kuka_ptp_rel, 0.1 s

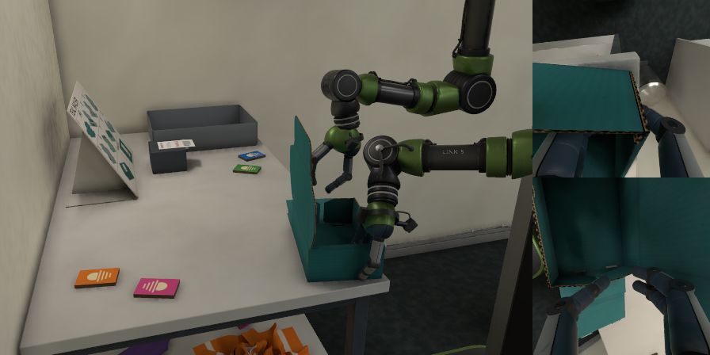R joints 2 -9 110 11 -111 4, 455 -199 918, 50 11 -86, 86 -14 49, 30, tips 0 -24 145, 12 23 146, -12 23 147. L joints -40 5 76 -44 -94 -54, 459 36 819, 26 1 -97, 18 98 6, 3, tips 0 14 146, 12 -5 142, -12 -6 143. Torso joints 748. Base. Camera 890 810 1375, -26 -89 -38, -96 28 0

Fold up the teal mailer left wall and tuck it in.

R: PTP_REL {A1 -1.11, A2 0.34, A3 0.12, A4 -5.26, A5 -0.05, A6 -9.83}
R: GRIP(29.7)
L: GRIP(0.0)
